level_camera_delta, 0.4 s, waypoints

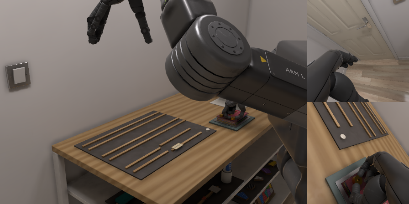R 380 609 1401, 0 100 0, -99 0 16, 6, tips 18 32 107, 18 62 109, 7 44 70, -10 41 62, -22 41 56. L -70 115 715, 0 100 0, 100 0 -9, 96, tips 15 12 123, 21 -106 124, 4 -106 125, -13 -107 122, -28 -104 102. Base. Camera 646, 0 35 94, 100 0 0

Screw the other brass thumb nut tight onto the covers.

R500500500500500500505t496498499i504504499m500500500r500500499l500500500 L500500500 B500500500
